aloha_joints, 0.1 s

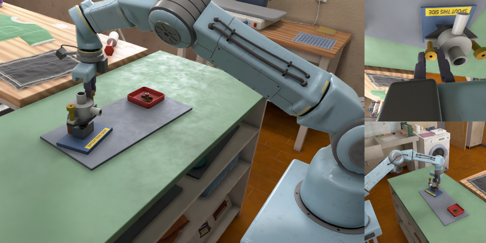R joints -18 62 -37 59 12 81 117, 731 35 136, 0 0 -100, -42 91 0, 21. Torso joints 480. Base. Camera 72 658 586, 43 -74 -52, -84 -54 9
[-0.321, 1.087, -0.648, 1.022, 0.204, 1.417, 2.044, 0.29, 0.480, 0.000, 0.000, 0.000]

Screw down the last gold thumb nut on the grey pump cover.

[-0.335, 1.091, -0.664, 1.023, 0.192, 1.418, 2.067, 0.51, 0.480, 0.000, 0.000, 0.000]
